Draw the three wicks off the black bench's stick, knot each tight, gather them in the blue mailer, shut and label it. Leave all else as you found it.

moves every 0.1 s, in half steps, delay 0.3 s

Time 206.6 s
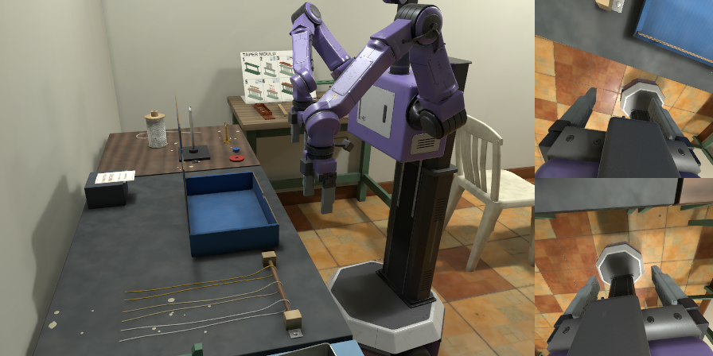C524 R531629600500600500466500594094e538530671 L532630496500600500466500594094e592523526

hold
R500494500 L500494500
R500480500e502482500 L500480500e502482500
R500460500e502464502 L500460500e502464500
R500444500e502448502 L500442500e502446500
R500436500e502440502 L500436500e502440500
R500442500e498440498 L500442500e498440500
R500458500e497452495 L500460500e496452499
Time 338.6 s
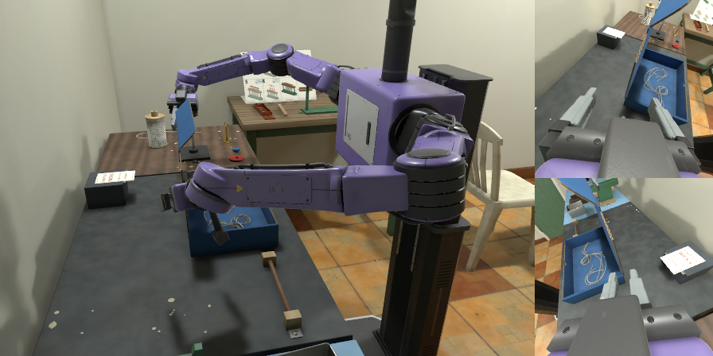C524 R430606580497550413400500504023e514560628 L456605456462550578590501544094e556565389

hold
R501500496500498500511 L499500504500500498460
R502500490500496498500 L496500512500502498460
R502500478500494498500 L492500521501506496460
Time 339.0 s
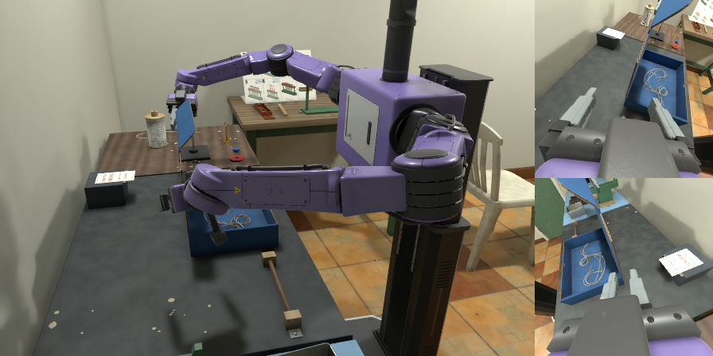C524 R429605580497549413400499504023e514561628 L456606456462550578590501544094e556565389

R501500468501490496500 L489500531501510496470
R503500456501486496500 L485500542503514496500
R506500448501482496500 L485500552502518498500
R510500441500480498500 L484500558502520498500
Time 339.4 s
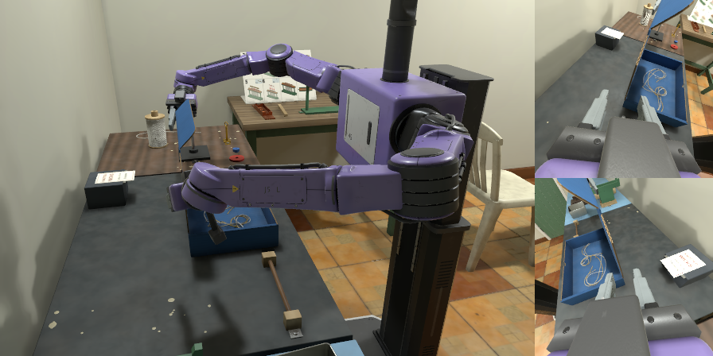C524 R430605577499550413400500501034e512560626 L455606459464550579591499542045e553565390

R512500439500478498500 L486500561500522500500e446508534
R511498445500482500500 L489500555500520500500
R509500457500484500500 L491500543500516500500
R507500473 L495500528
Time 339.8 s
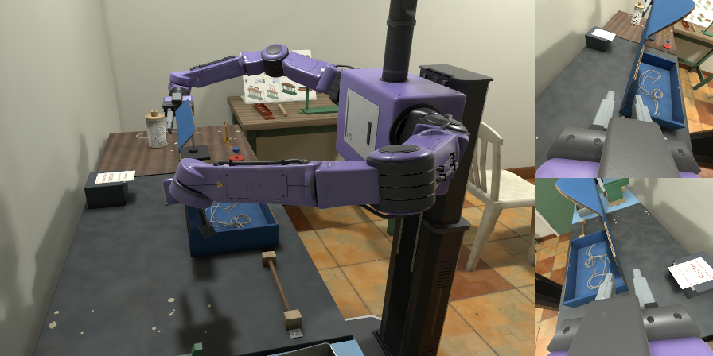C524 R431605569508550414400502491034e508560622 L452606467473550582595498533034e546565394

hold
hold
hold
hold
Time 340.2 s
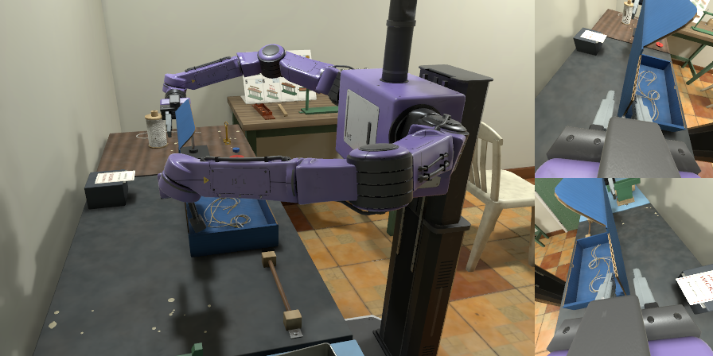C524 R432605564514550414401502485034e506560619 L451606472479550584597498526034e541566397

R500500500500500500475 L500500500500500500475
hold
hold
hold
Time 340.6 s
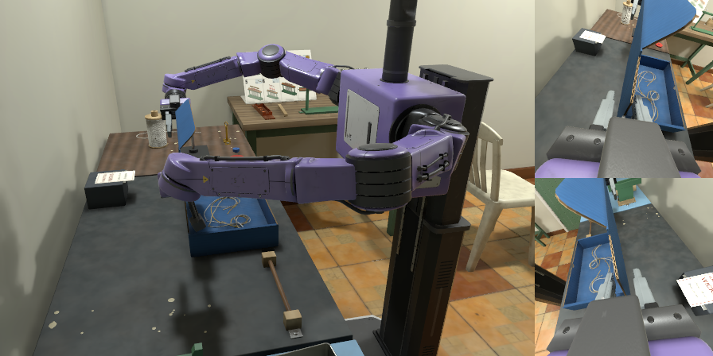C524 R432605564514550414401502484028e506560619 L451606472479550584597498526019e541566398

hold
Le499482504
Le496466510
Le493450515
Le495446517
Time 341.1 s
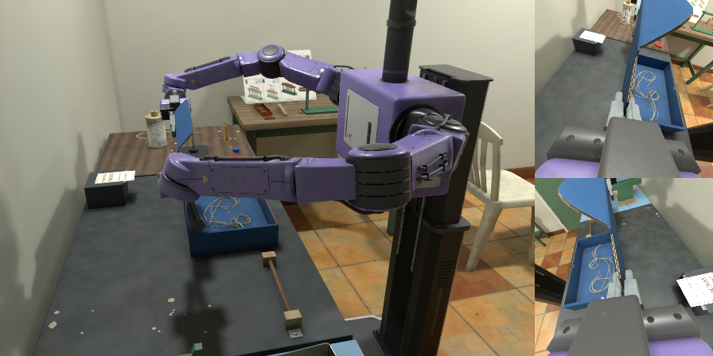C524 R432605564514550414401502484008e506560619 L451606472479550584597498526008e541566398

Le492440523
Le491440527
R502498500500506500500 L500500500500494500500
R504498501500514500500 L502500500498486500500
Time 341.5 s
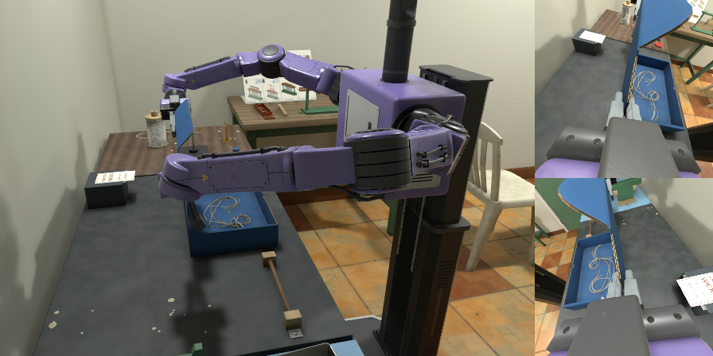C524 R432605564514550414401502484008e506560619 L451606473479550584597498526008e540558400

R510498500500526500500 L508500501498474500500
R514498500500538500500 L514498502498462500500
R516498499500546500500 L515498505500452500500
R516498499502552500500 L515498507500448500500
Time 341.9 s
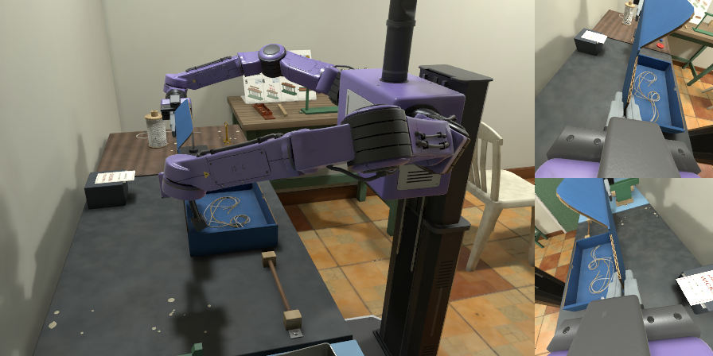C524 R432605564510550414401502490008e508559622 L451606473475550583595498531009e541552402

R514498498502554500500 L513498508500446500500
R513500496502554500500 L511498508498446500500
R511500496500554500500 L509498510498446500500
R511500494500554502500 L508498511498444500500
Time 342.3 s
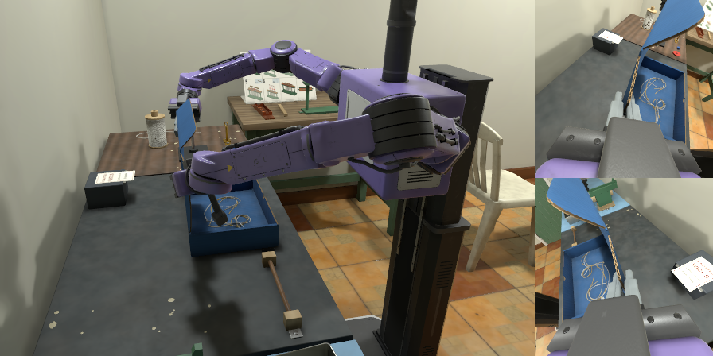C524 R434605564489551415401502515009e519558632 L453606473455550574585498553009e548547398

R511500492500556502500 L508498511500444500500
R512500490500556502500 L508500511500444500500
R510500487500554500500 L506500511500446500500e490444551
R510498487500554500500 L504500513498446500500e482446560
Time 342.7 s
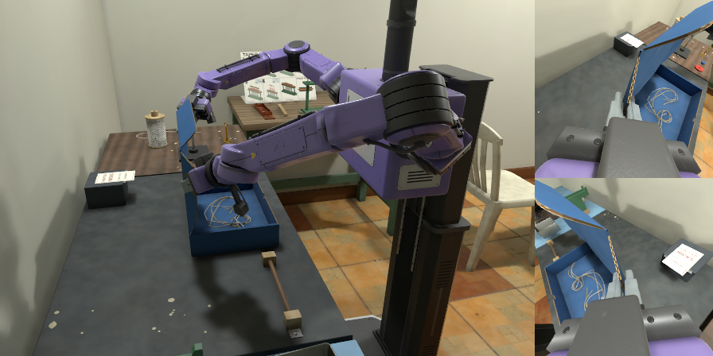C524 R436605564465551422409501542009e531559639 L455605474436551558566498575009e551538401

R508498489500554500500 L504500511498446500500e476446569
R510498491500554500500 L504500513498444500500e473446579
R509498493500556500500 L504500511498444500500
R509498495500552500500 L504500513498448500500
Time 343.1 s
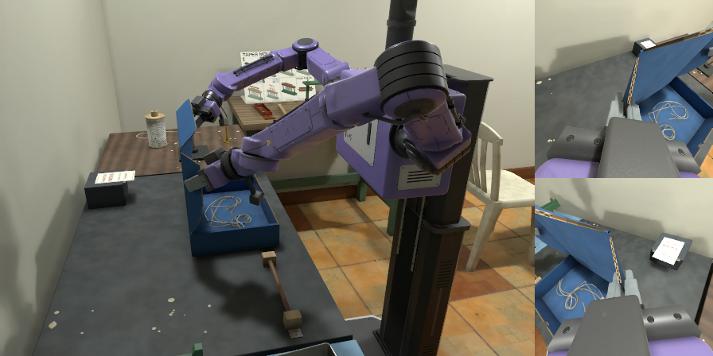C524 R437605562445551434424501565008e536553640 L456605476423551538543499590009e550530409

R504500499502538500500 L502500511498464500500
hold
R500500502502510500500 L501500506500492500500
R500500502
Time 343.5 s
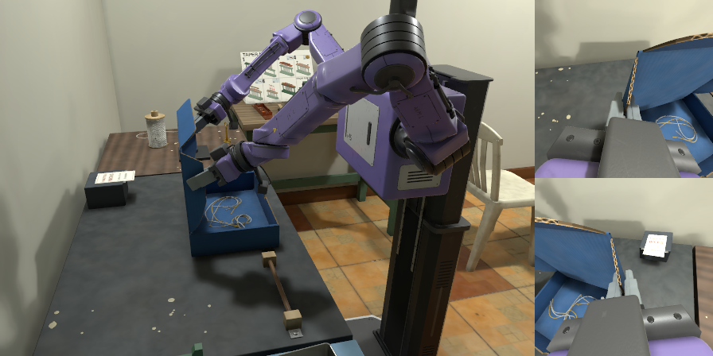C524 R439605561429551451444502583008e535529626 L456606477416552515517499598008e546523421

hold
hold
hold
R500500498500504500500 L500498502500496500500
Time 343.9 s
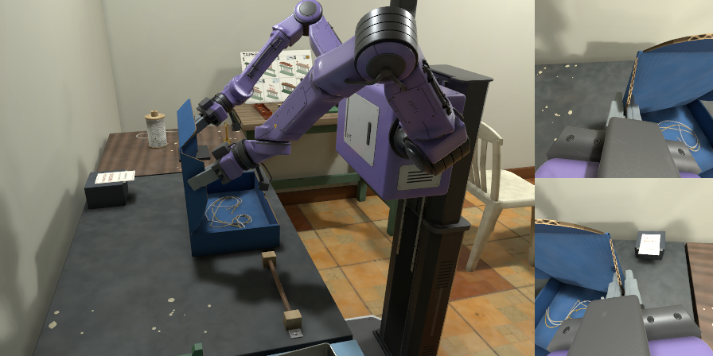C524 R439605561427551454447501585009e535526622 L457606477415552512513499599008e545522423

R500502498502510500500 L499498506500492500500
R501502494502522500500 L498498510500478500500
R503502492502536498500 L500498514500466500500
R504500488502546498500 L499498516500456500500
R504502488502552498500 L499498516498450500500
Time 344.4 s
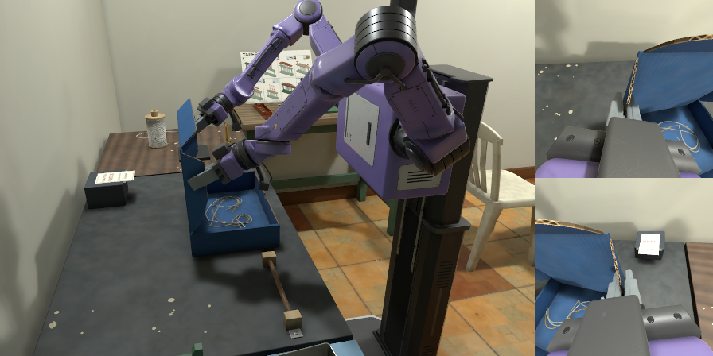C524 R439605561426551456449501586009e534523619 L457606477415552510511499599009e545521425

R504502488502554500500 L497498516498446500500
R502502488502556500500 L497498516498446500500
R502502488502556500500 L497498518500446500500
R500502488502548500500 L497500518500454500500
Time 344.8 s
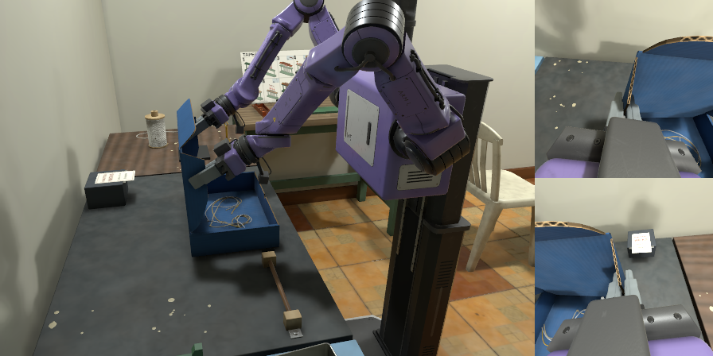C524 R439605559419552473469501595008e532511595 L456605478415552491489500599008e541519439

R502500490502532500500 L498500514500468500500
hold
hold
hold
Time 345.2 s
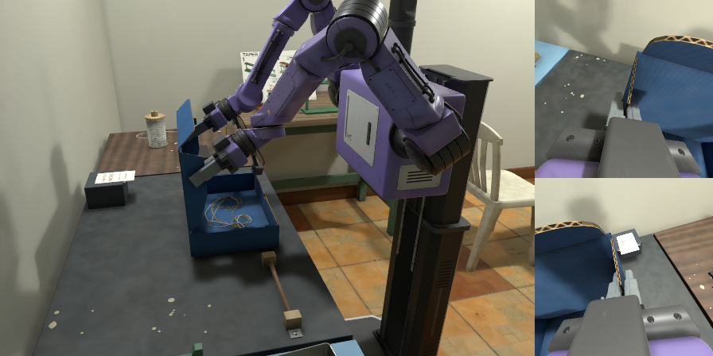C524 R440605558414551497496500600008e534508570 L456605480421552468463501593008e538519451

hold
hold
R499500496500504500500 L500500502500498500500
R499500494500508500500 L499500506500494500500
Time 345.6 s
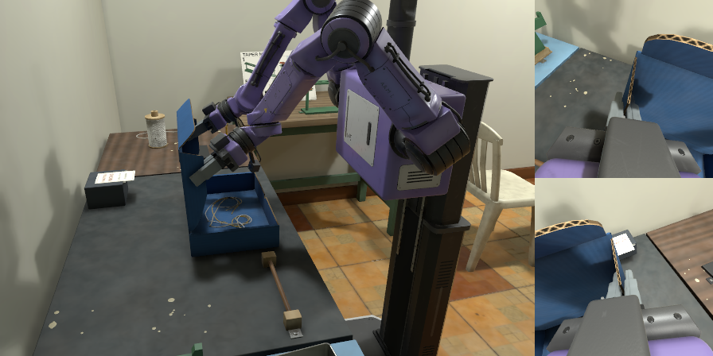C524 R440605558414551501501500600008e534508567 L456605480422552464458501591008e538519453

R499500492500512500500 L499500508500490500500
R499502492500512500500 L498500510500490500500
R499502496500496498500 L499498506502504500500
R500502500500478498500 L502500502502522500500
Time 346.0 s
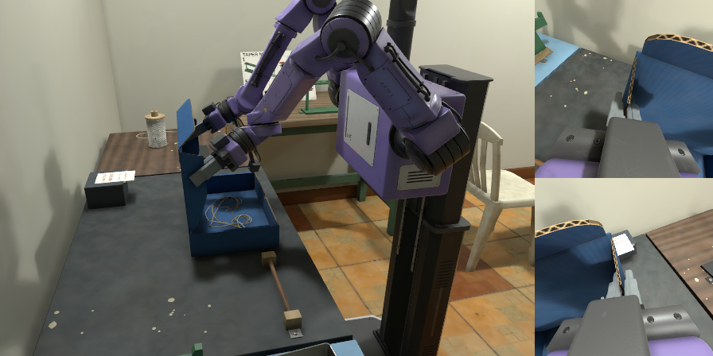C524 R440605558414551503503500600008e535508564 L456605480423551462456501590008e537520454

R499502506500460498500 L502498498502540500500
R501500508500450500500 L503498496502550500500
R500500510500446500500 L503498494500554500500
R499500508500446500500 L503500492502554500500
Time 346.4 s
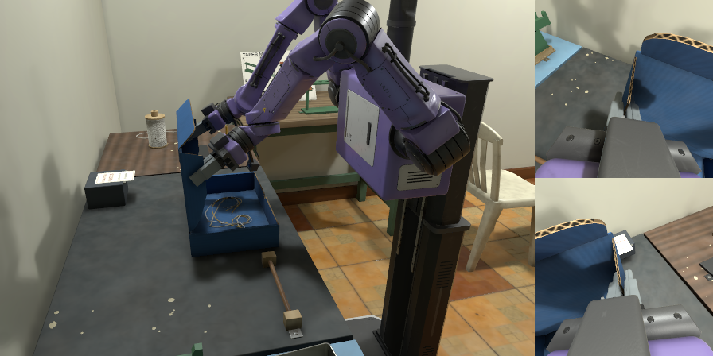C524 R440605558414552501501500600008e534508569 L456605480422552464459500591008e538519452

R498500510498446500500 L504502490500554500500
R496500510498446500500 L504502490502554500500
R496500510498444500500 L504502488500554500500
R496500512500446502500 L502500490502554500500
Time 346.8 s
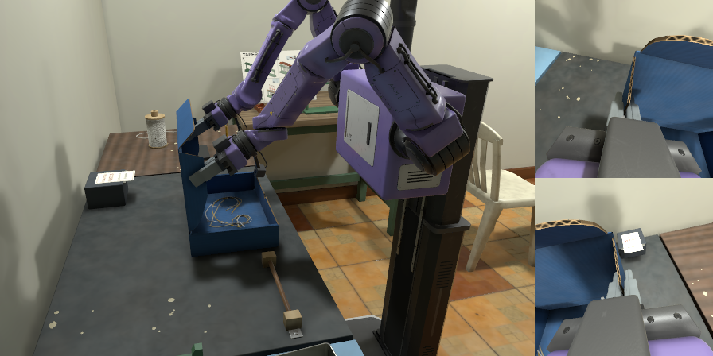C524 R439605559417552478474500597008e532511595 L456605479415551487484500599008e542518439

R496500510500454502500 L502500490500546500500
R496502510500464502500 L499500492500538500500
R499502506500476500500 L501502494500524500500
hold
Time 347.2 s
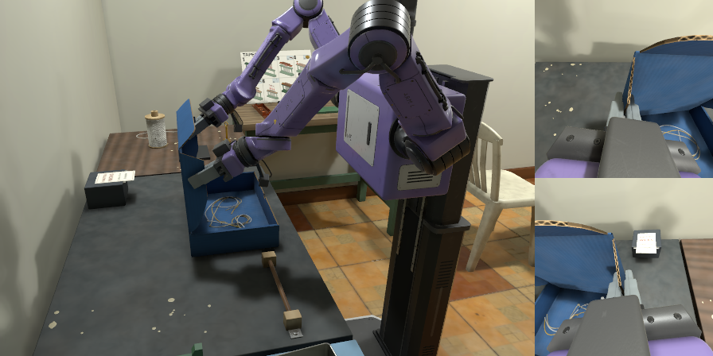C524 R439605560427552455448501585008e535526622 L456605478415551511512499599008e546521424

R500500502
hold
hold
hold
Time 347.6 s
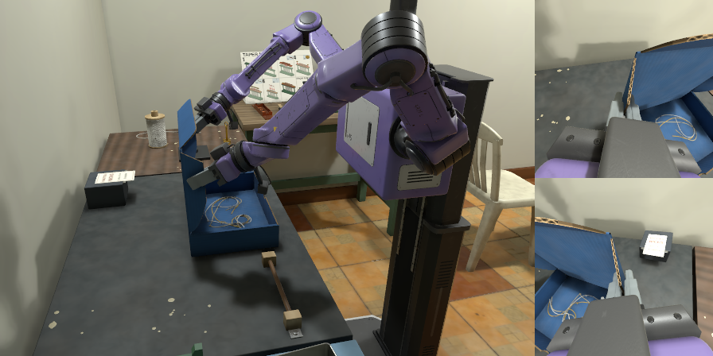C524 R439605561433551446437501578008e536537632 L456605477417551522526499597008e547524418

R498500500500500500534 L500500500500500500534
hold
R500500500
hold
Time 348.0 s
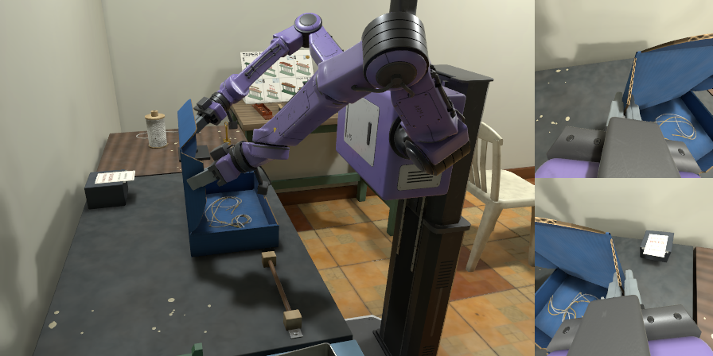C524 R439605561434551446437501578008e536537632 L456605477417551523526499597011e547524418

hold
hold
hold
hold
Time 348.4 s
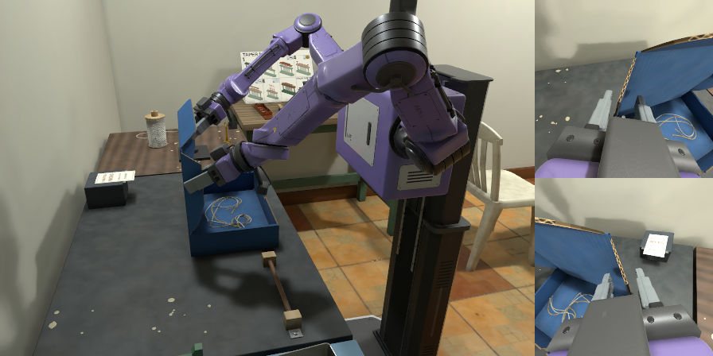C524 R438605561434551446437501578042e536537632 L456605477417551523526499597042e547524418

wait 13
R510502502500498498500e500466474 L507500497500502500500
R518500511500496500500e501418433 L517500493500506500500
R529498523500492500500e501382393 L531498485500512498500
R545492534498480498500e505366369 L545494475500520498500
R559490538497466493500e504378365 L550488468502530498500
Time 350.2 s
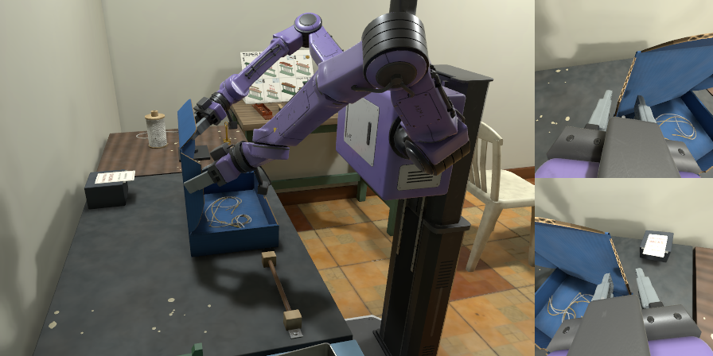C524 R438605562433551447438500578042e536535631 L457605477417551523527499596042e548524418

R552486543499456492500e493422395 L547482463502540500500
R531484544501450492500e479464432 L534480467502548500500
R508486538505448493500e462492459 L515482472504550503500
R491488531507446493500e451512476 L498486475504552503500
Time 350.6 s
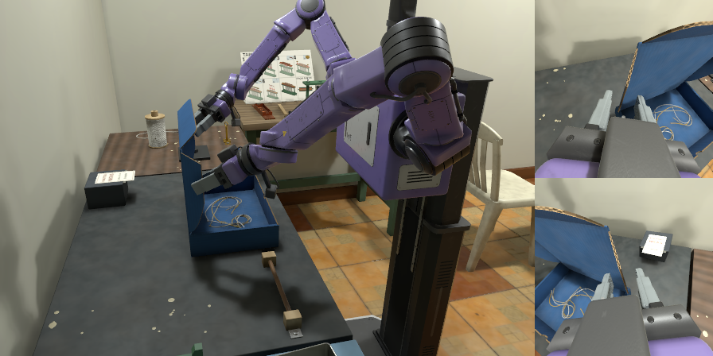C524 R444603568439550439429500571042e537518614 L464604472421552534539499592042e557526408

R482490523509446493500e443524487 L490488474506552503500
R479490519509448493500 L486490471503552505500
R479490517509448495500 L486490471503552505500
R475490514509448495500 L484490477503552505500
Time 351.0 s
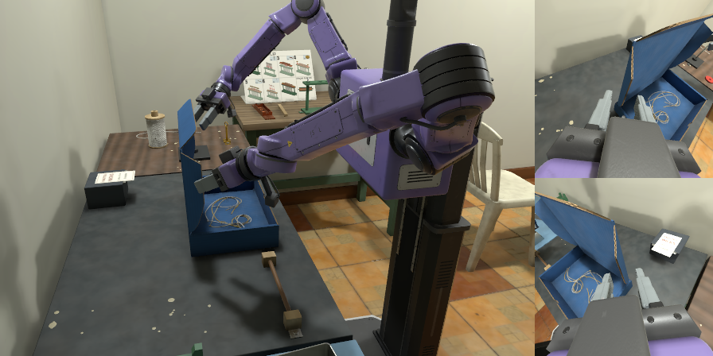C524 R444601573459554426413501549042e531518608 L465601469432550554561498579042e564535398

R473492506509448497500e433550499 L476490484506552503500
R468492499509448497500e433560501 L469492491506552503500
R465492490509448497500e432566497 L464494496506552501500
R464492486511448498500e398554382 L462494500506552503500
